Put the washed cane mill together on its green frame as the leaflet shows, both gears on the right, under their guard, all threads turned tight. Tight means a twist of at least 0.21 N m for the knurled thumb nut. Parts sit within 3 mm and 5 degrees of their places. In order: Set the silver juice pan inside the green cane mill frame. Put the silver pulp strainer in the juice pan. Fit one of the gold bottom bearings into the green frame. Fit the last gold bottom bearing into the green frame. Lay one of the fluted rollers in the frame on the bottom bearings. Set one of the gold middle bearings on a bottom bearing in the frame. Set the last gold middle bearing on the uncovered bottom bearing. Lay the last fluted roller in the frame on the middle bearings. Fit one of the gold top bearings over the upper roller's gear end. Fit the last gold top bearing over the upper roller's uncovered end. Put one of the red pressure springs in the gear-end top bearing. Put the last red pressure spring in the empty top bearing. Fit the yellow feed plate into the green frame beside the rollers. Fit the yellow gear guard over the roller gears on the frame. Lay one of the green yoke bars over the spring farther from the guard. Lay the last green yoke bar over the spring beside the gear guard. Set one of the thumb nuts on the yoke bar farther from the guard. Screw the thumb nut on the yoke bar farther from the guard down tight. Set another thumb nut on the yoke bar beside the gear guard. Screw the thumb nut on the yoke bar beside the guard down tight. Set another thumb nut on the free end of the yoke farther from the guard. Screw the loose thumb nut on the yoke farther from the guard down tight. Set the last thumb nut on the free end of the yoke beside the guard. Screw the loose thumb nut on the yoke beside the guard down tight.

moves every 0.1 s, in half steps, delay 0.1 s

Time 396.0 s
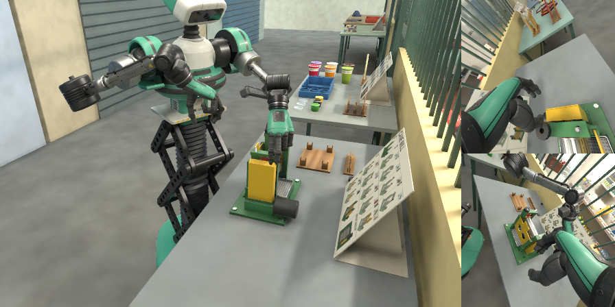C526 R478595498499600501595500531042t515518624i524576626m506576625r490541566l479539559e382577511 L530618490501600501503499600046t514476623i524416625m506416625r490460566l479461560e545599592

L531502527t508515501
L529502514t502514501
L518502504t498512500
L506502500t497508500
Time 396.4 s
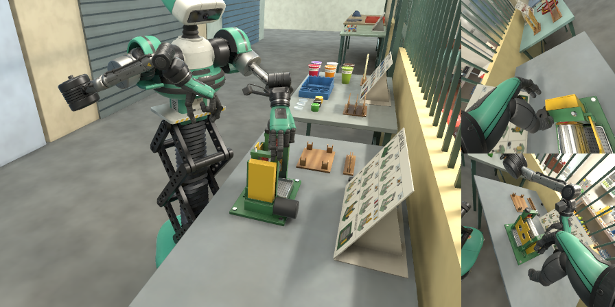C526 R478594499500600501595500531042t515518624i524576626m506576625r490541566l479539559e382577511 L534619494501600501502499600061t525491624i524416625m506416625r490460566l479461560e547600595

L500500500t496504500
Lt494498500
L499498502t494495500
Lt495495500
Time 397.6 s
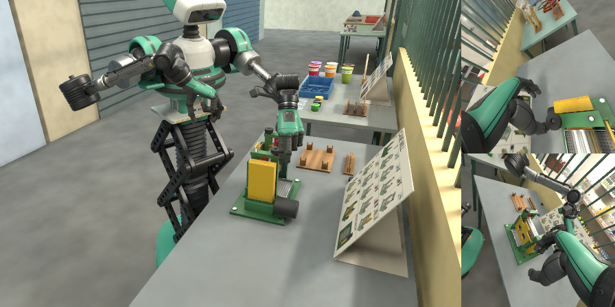C526 R478594499499600501595500531042t515518624i524576626m506576625r490541566l479539559e382577511 L539619488500600502502498600062t510493624i524416625m506416625r490460566l479461560e546597591

L455498496t506493501
L455498515t508498501
L471500530t508503501
L494502538t506507501
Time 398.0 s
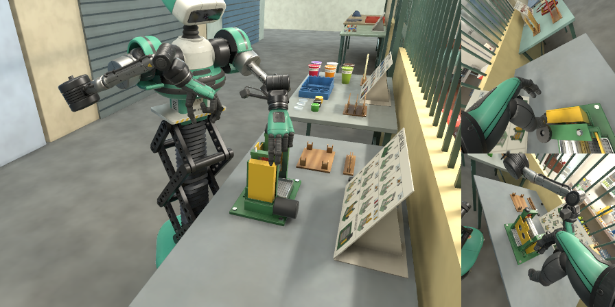C526 R477594499500600501595500531042t515518624i524576626m506576625r490541566l479539559e382577511 L530619489501600501502499600053t516483624i524416625m506416625r490460566l479461560e544598591

L517500531t501507500
L531500521t499507500
L526500511t496506499
L516500503t493504499
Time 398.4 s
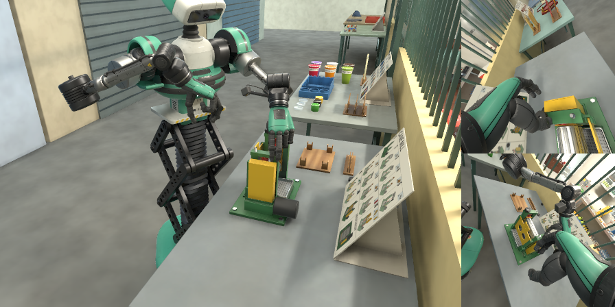C526 R478594499500600501595500531042t515518624i524576626m506576625r490541566l479539559e382577511 L533619494501600501502499600060t522491625i524416625m506416625r490460566l479461560e547600594

Lt492501500
L504498499t493499500
Lt493497500
Lt496495500
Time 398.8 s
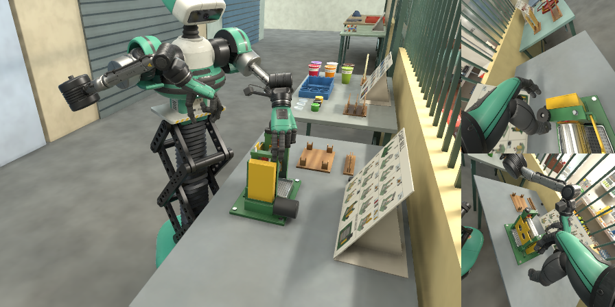C526 R478594499499600501595500531042t515518624i524576626m506576625r490541566l479539559e382577511 L535619494501600501502499600064t513495624i524416625m506416625r490460566l479461560e548600595

Lt498495500
Lt500495500
L501500498t501495500
L513500492t502494500
L524500485
L522500473t501493500
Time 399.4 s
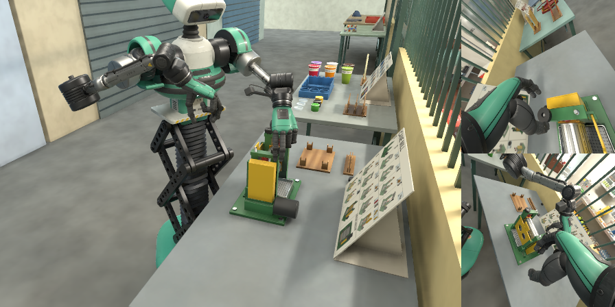C526 R478594499499600501595500531042t515518624i524576626m506576625r490541566l479539559e382577511 L536619493501600501502499600063t513494624i524416625m506416625r490460566l479461560e548600595

L510500465t501492500
L491500465t502491500
L475498473t504492500
L462498487t505494501
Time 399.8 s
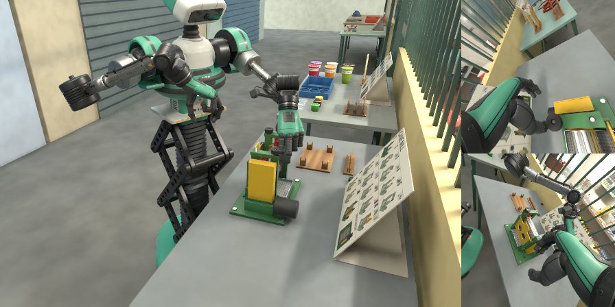C526 R478594499499600501595500531042t515518624i524576626m506576625r490541566l479539559e382577511 L538619487500600502502498600059t510489624i524416625m506416625r490460566l479461560e544596589

L457498503t507498501
L463500517t507502501e505512510
L476500528t505506500
L497500533t500506500
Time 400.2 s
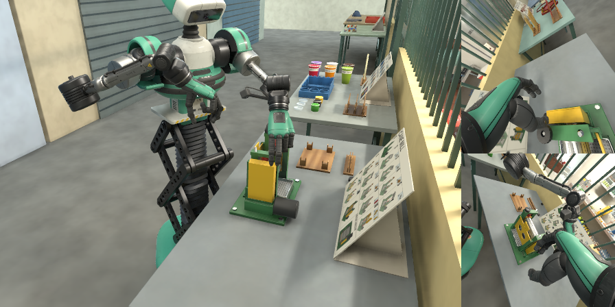C526 R477594499500600501595500531042t515518624i524576626m506576625r490541566l479539559e382577511 L530619488501600501502499600054t517485625i524416625m506416625r490460566l479461560e544598591

L515500530t498505500
L529500520t497503500
L538498513t496503500
L534486511t494501499
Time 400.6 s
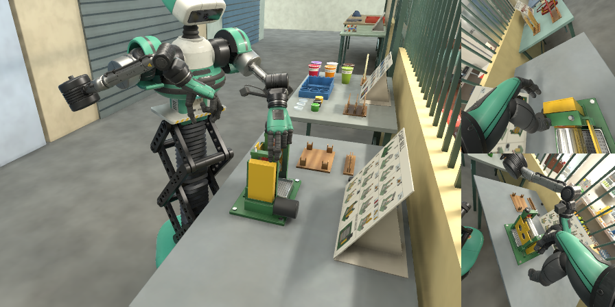C526 R478594499500600501595500531042t515518624i524576626m506576625r490541566l479539559e382577511 L532619493501600501502499600060t520490625i524416625m506416625r490460566l479461560e547600594

L521474511500494500500t494500500i500503500m500503500
L508478509500466500500t498500500i500505500m500505500
L499492508500434500500i500505500m500505500
L494500506500420500500i500505500m500505500
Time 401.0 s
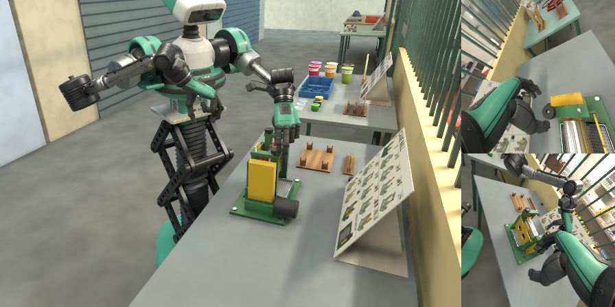C526 R478594499499600501595500531042t515518624i524576626m506576625r490541566l479539559e382577511 L537615496500600501485499599059t515493624i524419625m506419625r490460566l479461560e548600595

L494500506501416498500i500505500m500505500
L494500506501414498500t500495500i500501500m500502500r500500499l500500499
L494500506499414497500t500498500i500501500m500502500r500499500l500501500
L494502506501414498500t500493500i500501500r500499500e463468460
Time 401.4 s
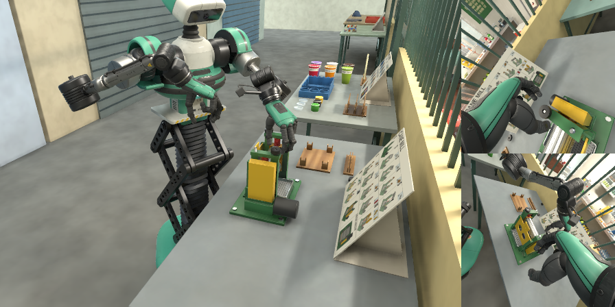C526 R478594499499600501595500531042t515518624i524576626m506576625r490541566l479539559e382577511 L536616497500600501430499571053t515491625i524423625m506424625r490460566l479461559e541600589

L494502506501414498500r500500501e472442457
L496500507501414498500t500495500e472430457
L497502508501422498500t500495500e465434459
L500508506501450498500i500502500m500502500r500500499l500499499e477460475
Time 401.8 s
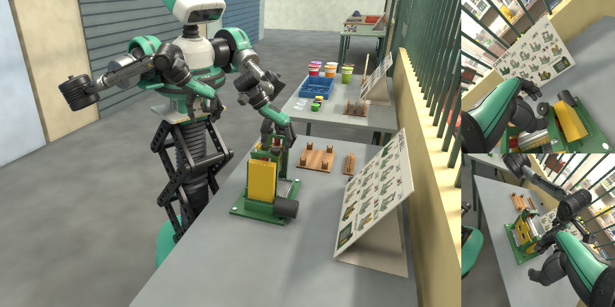C526 R478594499499600501595500531042t515518624i524576626m506576625r490541566l479539559e382577511 L535616499500600500401500516046t515486625i524424625m506425625r490460566l479461560e535587580

L499514502t500491499i500505500m500504499r500500497l500499498e492484493
L502514501t500498500i500501500m501500500r500500499l500499500e502496501
L502506501i500498500m500498500r500500501l500500501e504494501
Li500497500e506492500
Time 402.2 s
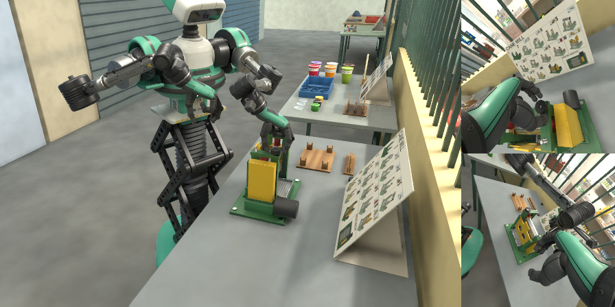C526 R478594499500600501595500531042t515518624i524576626m506576625r490541566l479539559e382577511 L535619499501600501400501502037t515479624i524428625m506428625r490460564l479461559e534585579

hold
L498500499t500501500
hold
L499500502
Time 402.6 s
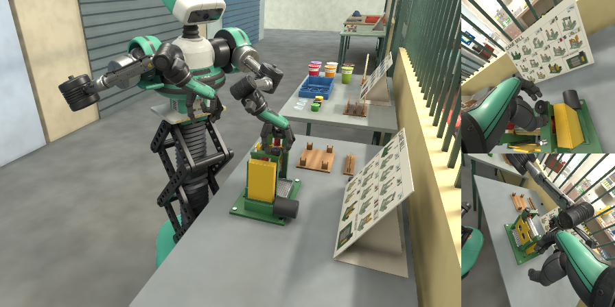C526 R478594499499600501595500531042t515518624i524576626m506576625r490541566l479539559e382577511 L535619499501600501400501502042t515481624i524425625m506425625r490460566l478461560e534584579

hold
hold
Lt500497500i500502500m500502500e504492501
L497498501499502502500t500495500i500505500m500505500
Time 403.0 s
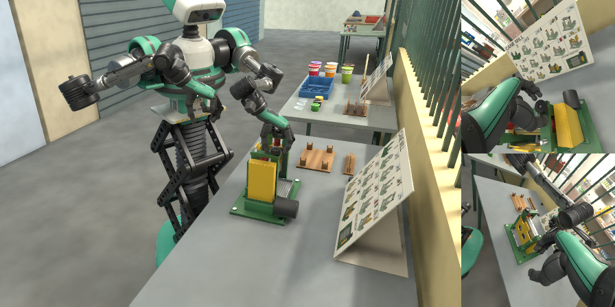C526 R478594499499600501595500531042t515518624i524576626m506576625r490541566l479539559e382577511 L535619499501600501400501502042t515482624i524425625m506425625r490460566l478461560e535583580

Lt500495500
L499498502500502500500t500495500i500505500m500505500e508490501
L500498500500502500500t500496500i500504500m500505500e508484501
Lt500496500i500504500m500505500e504488499
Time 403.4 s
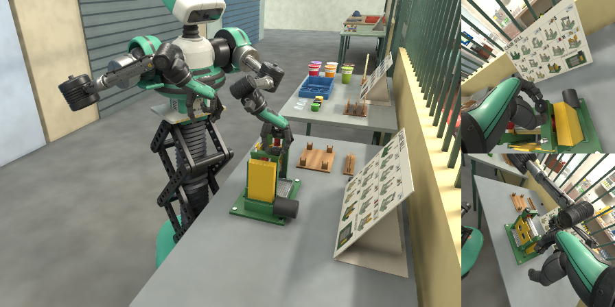C526 R478594499499600501595500531042t515518624i524576626m506576625r490541566l479539559e382577511 L535619499500600501400500503030t515476624i524431625m506431625r490460566l478461560e536581580

L500500500500502500500t500496500i500505500m500505500
L502500501500502500500t500495500i500505500m500505500e508490503
L500500500500502500500t500499500i501500500m501500500e508486503
L500500500500506500500t501488497i499504499m500505498r500500499l501500499e509488503
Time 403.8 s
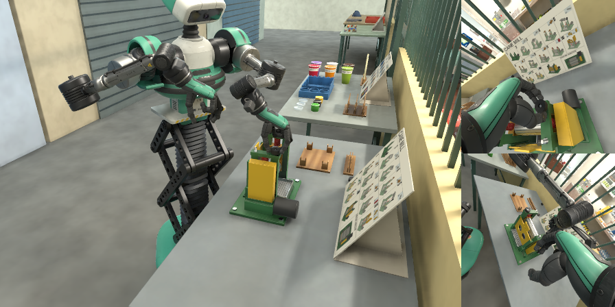C526 R478594499499600501595500531042t515518624i524576626m506576625r490541566l479539559e382577511 L535619499500600501400500505024t515474625i524435626m506435626r490460566l478461560e538579580

L500500500500524500500t502476492i498510497m500510496r500500497l501500497e527490513
L500500500500544500500t503469488i498515495m499515494
L500498500500554500500i498515495m499514494r500500497l501500497
L501498498499558502500t503470488i498516495m499515494r500500497l501500497
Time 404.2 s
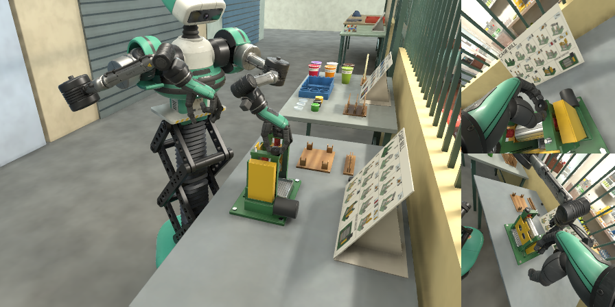C526 R478594499500600501595500531042t515518624i524576626m506576625r490541566l479539559e382577511 L535619499501600501404500527021t516471624i524435625m506436625r490460563l479461557e545578585

L501498498499558502500t502474491i498514496m500512495r500500497
L500498500499556502500t502471489i498515495m500513494r500500497l500500498e543496535
L500498500500556500500t502469488i498516495m500514494r500500497l500500498
L499498497500556500500l500500498e531514534
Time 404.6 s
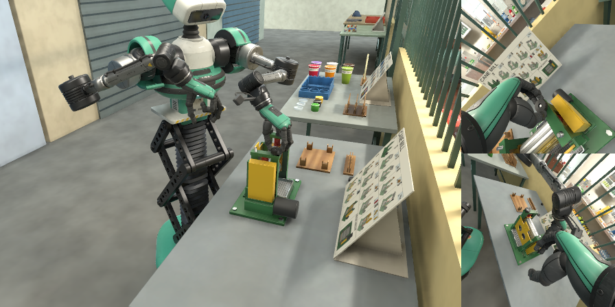C526 R478594499500600501595500531042t515518624i524576626m506576625r490541566l479539559e382577511 L535619499500600501420500560020t516471624i524435625m506437625r490460560l479461555e552579590

L498498499499556502500r500499498l500499498
L498498499499556502500
L498498499500558500500
L498498499500554500500r499499499l500499499
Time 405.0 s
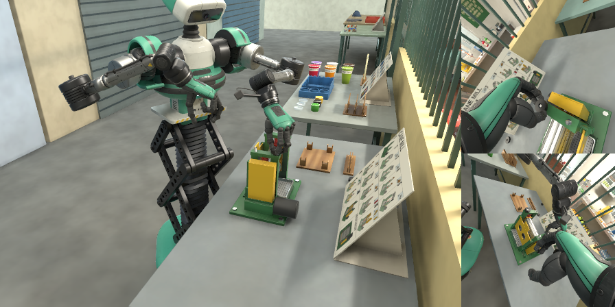C526 R478594499499600501595500531042t515518624i524576626m506576625r490541566l479539559e382577511 L535619499500600501455499589020t516471624i524435626m506437625r491459558l479460552e560581599

L498498499499540502500
L496498499499528502500e509496511
L496498499500522500500t499469487i498516494m500512494r500499499l500499499
L496498499500520500500
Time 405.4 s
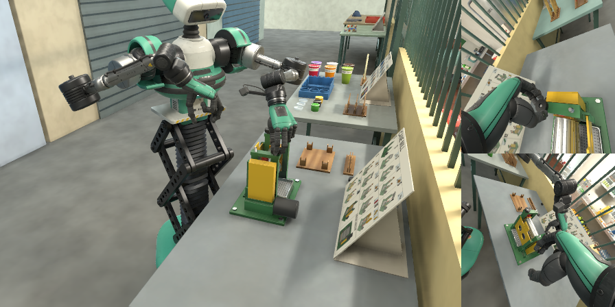C526 R478594499499600501595500531042t515518624i524576626m506576625r490541566l479539559e382577511 L535619499500600501482499598020t519471625i524435626m506438625r490459557l478459551e562581602

L496498501499518502500
L496498501499518502500t497469488m500511495r500499499
L494498498500520500500
L494498498500520500500t495470488
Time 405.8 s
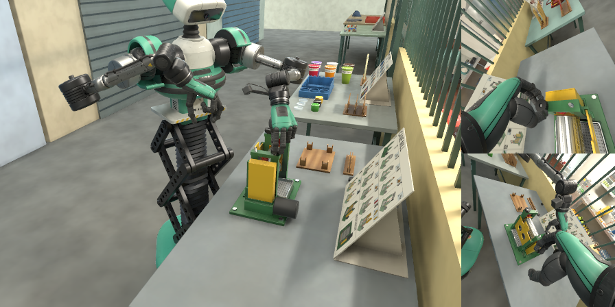C526 R478594499499600501595500531042t515518624i524576626m506576625r490541566l479539559e382577511 L535619499500600500493500600020t520471624i524435625m506438625r490458556l478458551e562582603

L494498500500520500500
L494498500500520500500
L494498500502520501500
L494498500502520501500t494470487
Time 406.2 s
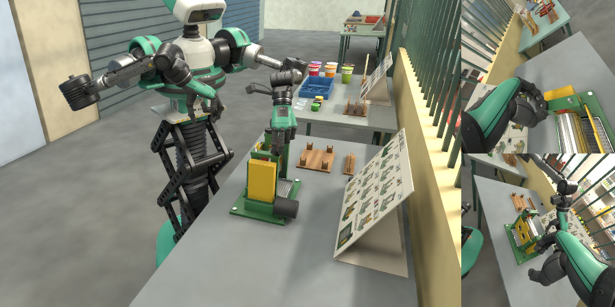C526 R478594499499600501595500531042t515518624i524576626m506576625r490541566l479539559e382577511 L536619499500600500507500600020t519471624i524435625m506438625r490457555l478458551e562582603

L494498500500520500500
L497498501500500500500
Lt493470487
hold
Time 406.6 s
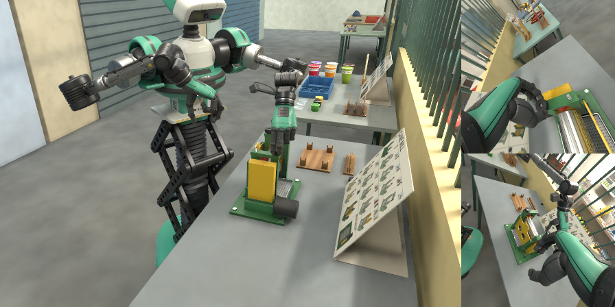C526 R478594499499600501595500531042t515518624i524576626m506576625r490541566l479539559e382577511 L536619499500600500515500599020t519471624i524434625m506439625r490457555l478458551e562582603

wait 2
Lt496471489i498516495
Lt496486496i499508498m500505498
Lt501500500i500499500m499500500
Lt500501500m500499500
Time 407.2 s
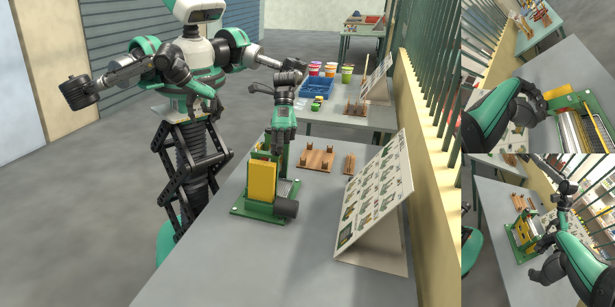C526 R478594499499600501595500531042t515518624i524576626m506576625r490541566l479539559e382577511 L536619499500600500513500599020t518472624i524434626m506438625r490457555l478458551e562582603

Lt500501500i500498500m500498500
L498496499t499501500i500498500m501498500
L500496500501500498500t499503500i500497500m500497500
Lt498509500i500492500m501489500r500501502l500501501
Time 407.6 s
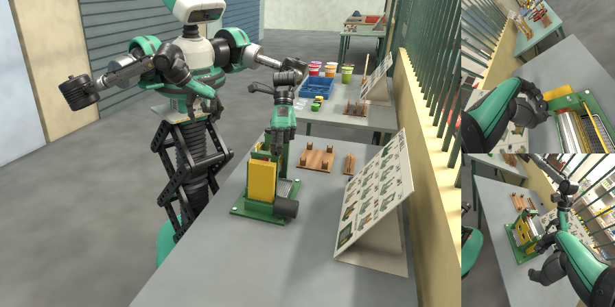C526 R478594499499600501595500531042t515518624i524576626m506576625r490541566l479539559e382577511 L535619499500600500514499599026t518474625i524431626m506436625r490457555l478458551e562582603

Lm500488500r500502506l501502505
Lt498505500i500496500m500492500r500501505l500502504
Lr500501507l501502506
hold
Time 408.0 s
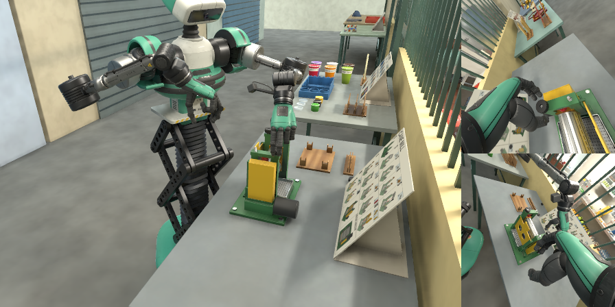C526 R478594499499600501595500531042t515518624i524576626m506576625r490541566l479539559e382577511 L535619499501600501514499599043t516482625i524424626m506424625r490459561l478460555e562582602

Lr500501504l501501504
L499494502
L499484502
L500470500r500500501
